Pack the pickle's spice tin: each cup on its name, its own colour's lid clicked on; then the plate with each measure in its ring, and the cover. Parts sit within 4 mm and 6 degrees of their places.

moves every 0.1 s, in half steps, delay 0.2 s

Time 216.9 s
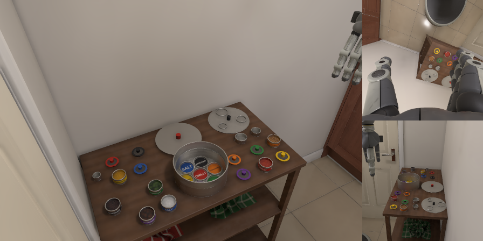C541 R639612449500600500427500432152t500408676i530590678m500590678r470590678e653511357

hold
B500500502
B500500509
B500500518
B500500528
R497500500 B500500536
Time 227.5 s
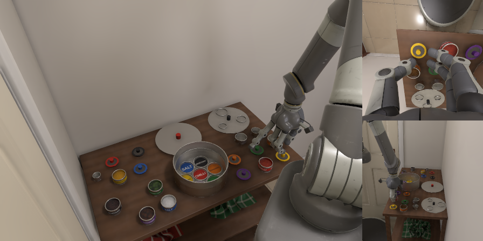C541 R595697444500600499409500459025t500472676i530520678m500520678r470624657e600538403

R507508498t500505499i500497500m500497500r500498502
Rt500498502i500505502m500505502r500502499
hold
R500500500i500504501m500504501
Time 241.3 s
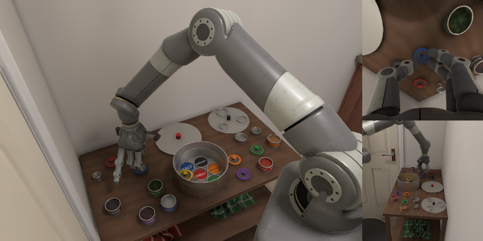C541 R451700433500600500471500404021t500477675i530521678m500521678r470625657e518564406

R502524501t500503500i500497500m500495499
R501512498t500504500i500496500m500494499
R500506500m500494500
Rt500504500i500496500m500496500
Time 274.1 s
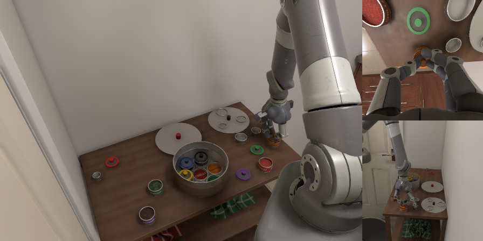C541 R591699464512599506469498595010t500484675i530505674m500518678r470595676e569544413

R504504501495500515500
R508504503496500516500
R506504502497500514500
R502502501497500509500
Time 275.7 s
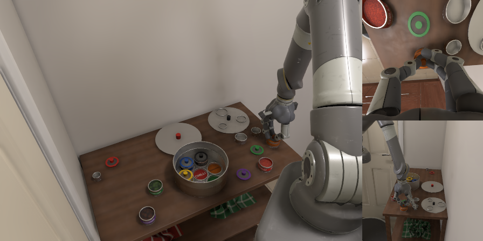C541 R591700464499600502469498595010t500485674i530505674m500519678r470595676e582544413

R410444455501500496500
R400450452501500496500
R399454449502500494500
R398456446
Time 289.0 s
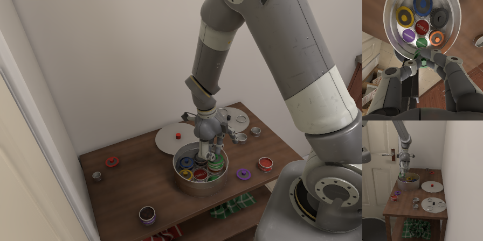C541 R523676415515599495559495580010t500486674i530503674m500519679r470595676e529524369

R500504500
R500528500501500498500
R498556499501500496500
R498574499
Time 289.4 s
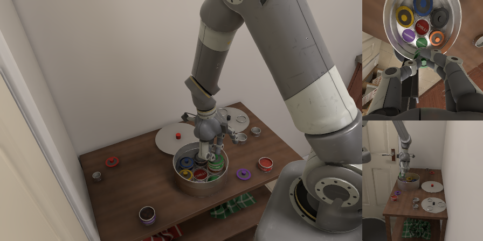C541 R523677416515599495559495581010t500486675i530503674m500519679r470595676e527525370

R500576500
R502564501502500501500
R500548500
R500528500
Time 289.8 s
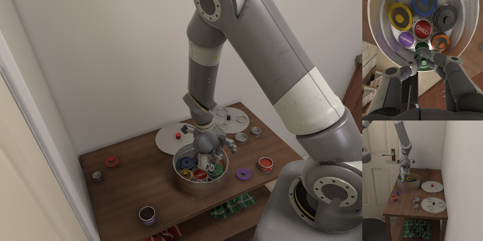C541 R523694415517598495559493581010t500486675i530503674m500519679r470595676e518536379

R500512500
R499502502
R497502501503500503500m500482493
R501502498506500506500
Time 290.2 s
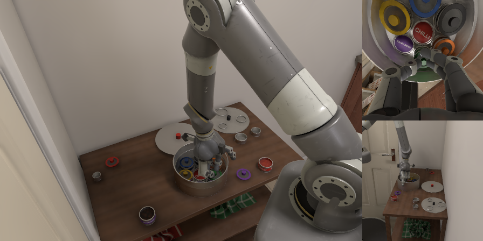C541 R523698416517598496559493580010t500486675i530503674m500519679r470595676e516538381

R506502496507500509500
R508506496507500511500
R506508496506502508500
R503504497504500506500
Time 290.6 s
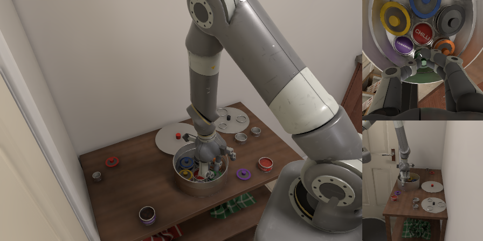C541 R523699415511599501559493580010t500486675i530503674m500519679r470595676e520537383

hold
R500502500500500500500
hold
Rt500509497m500486496
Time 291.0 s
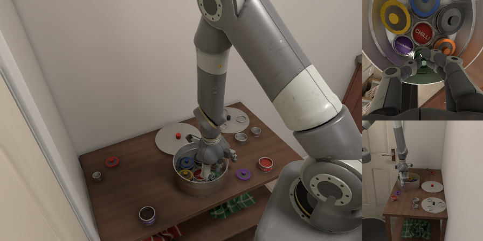C541 R523699415508600503560493580010t500486675i530503674m500519679r470595676e522536384

Rt500503499m500495499
R499502502498502499500t500499500i500501500m500501500
R503500503495502502500t500498500i500502500m500502500
R505496504492500504500t500496500i500504500m500503499
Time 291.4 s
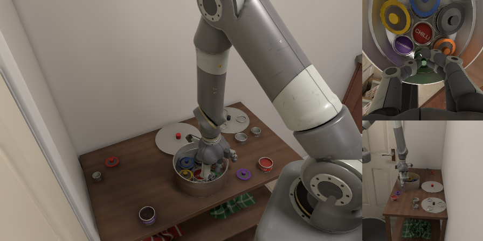C541 R523699415509600502560493580011t500485675i530503674m500520680r470595676e522536384

R504474506495500502500t500495500i500505501m500504500
R503448503t500494500i500511502m500502499r500514493
R516426502499496502500i500512503m500499499r500520489
R540418508498490499500t500496500i500511502r500520488
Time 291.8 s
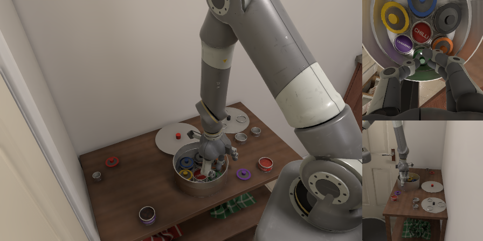C541 R524694416507600499560497580020t500481675i530510675m500524679r470598675e527532383

R574438520498480499500i500507502r500516489
R597472526496474501500r500511491
R601516528496474501500i500502501r500507494
R589550523496478499500
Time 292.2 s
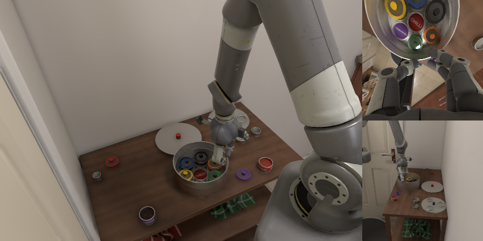C541 R538681419506600498549498587022t500477675i530520678m500522678r470621661e542522379

R559568515498486499500
R530572506500492500500r500501499
R512558502
R504540501
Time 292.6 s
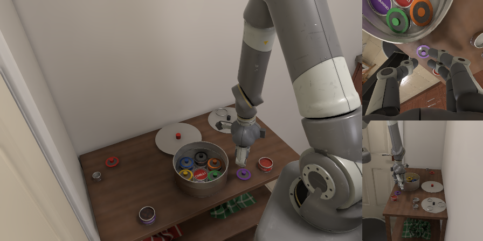C541 R552694423506600497538500592022t500477675i530521678m500522678r470624658e547531395

R502520501
R500506500
hold
hold
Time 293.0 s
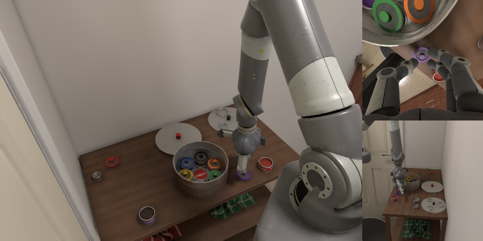C541 R553700423506600497538500593022t500477675i530521678m500522678r470624657e547535400

R500518500
R502536501
R501536503
R499524502t500503501i500496500m500496500
R501512498t500504501i500495500m500495500
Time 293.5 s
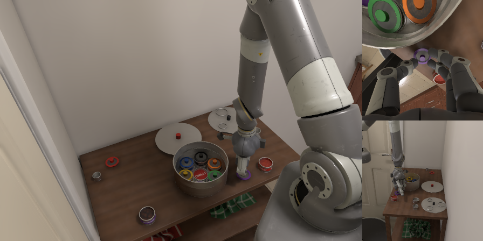C541 R553705423507600497538500593022t500477675i530521678m500522678r470624657e546540405

R501504498i500495500m500495500
Rt500505500i500495500m500495500
Rt500503499i500498499m500498499
Rt500508497i500495498m500494498r500495504
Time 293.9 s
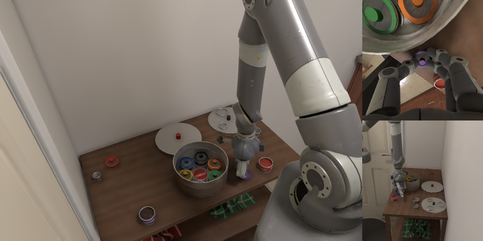C541 R553707423506600497538500593014t500480676i530516678m500517678r470624657e546541406

R500498500t500512495i500492496m500490496r500493506
R500480500i500492497r500492506
R500456500t500509497i500496499m500491497r500492506
R498426499i500499500r500492506
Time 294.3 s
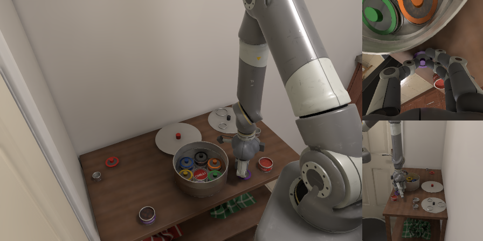C541 R553706423506600497538500593011t500483675i530510676m500517678r470619661e547539405

R495404496t500509497i500499500m500489496r500492505
R471404485499506497500i500498500m500488496r500492505e495432407
R440414472497516497500t500511495i500497499m500487495r500492505e481446406
R413440458498524495500t500512495i500497499m500486495r500492505e463466419
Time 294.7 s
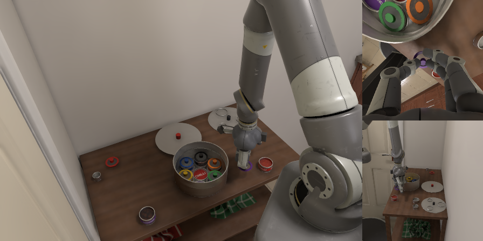C541 R552689423506600498539499592011t500483675i530508675m500517678r470609668e548525388

R397466450498528495500i500497499m500485495r500492505e451486436
R391486448498530495500r500492504
R389494449497530497500
R389502448495530496500
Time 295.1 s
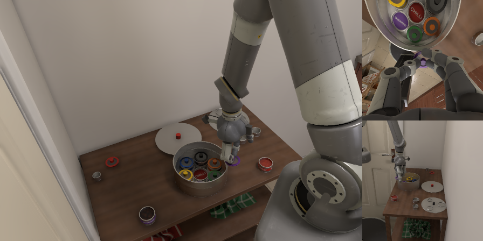C541 R532678413509600496555499583010t500484675i530505674m500518678r470600674e538521372

R389508448495530496500r500498501
R389514448497530497500
R391516448497530497500
R393520449496530499500t500510496i500501500
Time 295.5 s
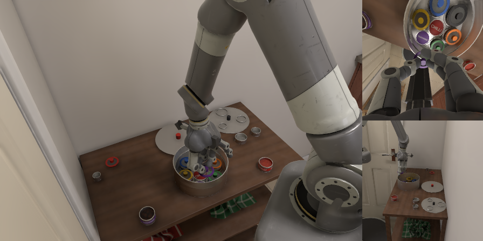C541 R505679400511599490575498566010t500484675i530504674m500518678r470595676e524525365

R395526450496530499500
R396530452496528499500m500485495
R400534453496528501500
R415534459496524501500
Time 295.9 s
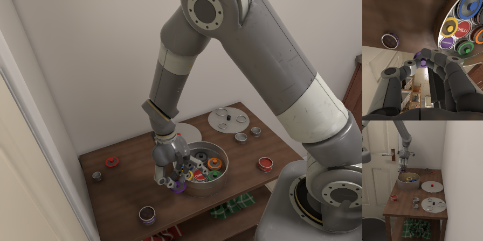C541 R481684389511598486588497547010t500484675i530505674m500518679r470595676e510533359

R430532469496520501500
R451528478497514501500
R467522486499508502500
R483512494499504502500
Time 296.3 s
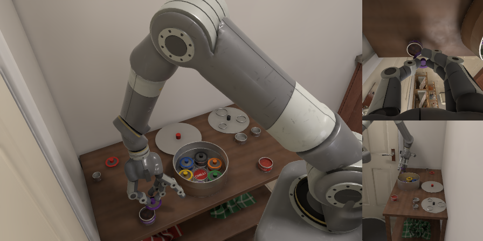C541 R466691381510598481594497534010t500484675i530505674m500518679r470595676e501542357

hold
hold
hold
R501510503
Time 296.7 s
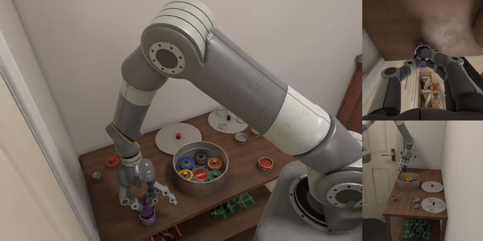C541 R463693380509598481595498531010t500484675i530505674m500518679r470595676e499544357

R501520504
R501524504
R501522503
R501516503
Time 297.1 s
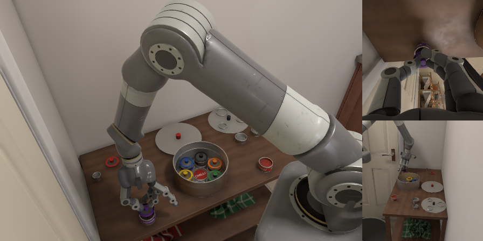C541 R463696380508598481595498531010t500484675i530505674m500518679r470595676e498546358

R499508502
R499504502502500501500
R499502502504500501500
R501502498509500503500
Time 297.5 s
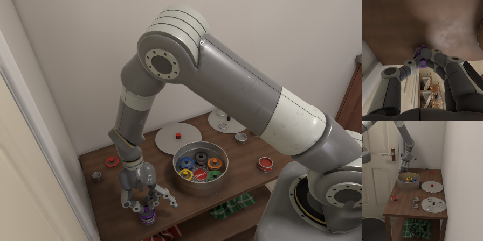C541 R463699381508598481595498532010t500484675i530505674m500518679r470595676e497548359

R501502496516500504500
R502504494518500504500
R500504494515500505500
hold
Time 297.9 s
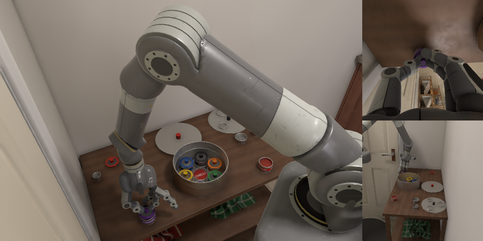C541 R463700380506599491595498531010t500484675i530505674m500518679r470595676e497546353

Rt500509497m500484494
hold
hold
hold
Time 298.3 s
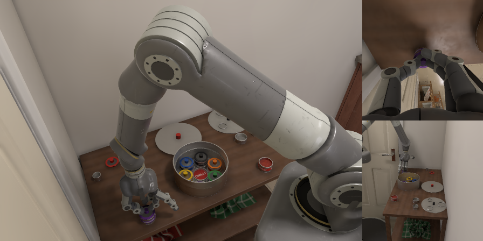C541 R463700380504600494595498531010t500484675i530505674m500517679r470595676e497546351

R502514501t500511496i500499500m500484493
R502524501
R502524501t500513495m500486496e492514512
Rt500513495i500499500e492514510
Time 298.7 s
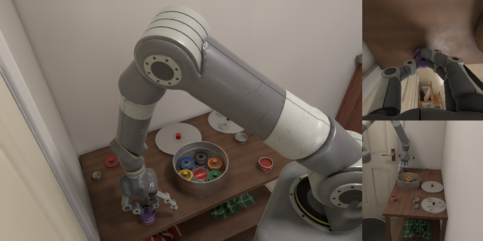C541 R463701380503600494595499531010t500485675i530504674m500518678r470595676e496546351

R502522501
hold
R504518501
R504494501
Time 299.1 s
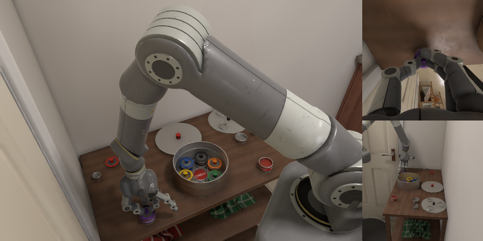C541 R463701380503600494595498531010t500485675i530503674m500518678r470595676e496546352

R509466505499502497500
R526440518498508499500m500484494
R547426530498512499500i500499500m500482493
R569428544496518499500
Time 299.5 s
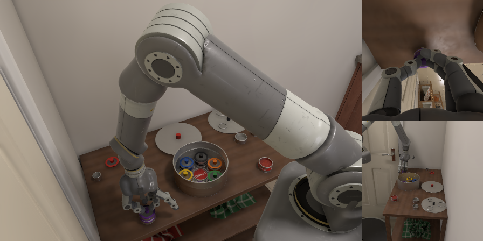C541 R465694382504600494596498529010t500486675i530503674m500519680r470595676e501541351

R579436552495522496500
R588444557495524496500
R592452558495524496500
R593462561495524496500
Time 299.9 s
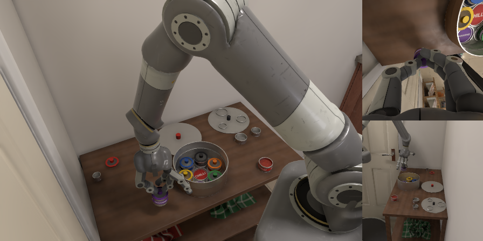C541 R482680393504599490599497513010t500486675i530503674m500519679r470595676e513529354

R589472560495524496500
R579486552496522499500
R567498543496518499500
R550508533497512497500e509506533
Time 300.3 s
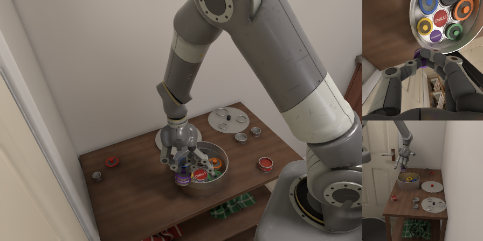C541 R500673404504599487600496497010t500486675i530503674m500519679r470595676e522525361

R532514522499508497500
R515510512
hold
hold
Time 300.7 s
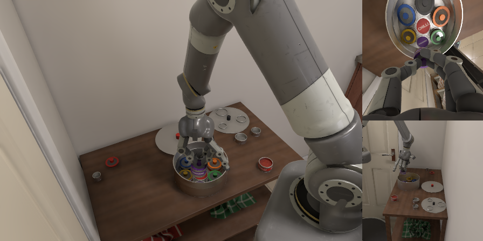C541 R509675410503599484599495488010t500486675i530503674m500519679r470595676e524526367

hold
hold
R501528498
R499558497501500503500
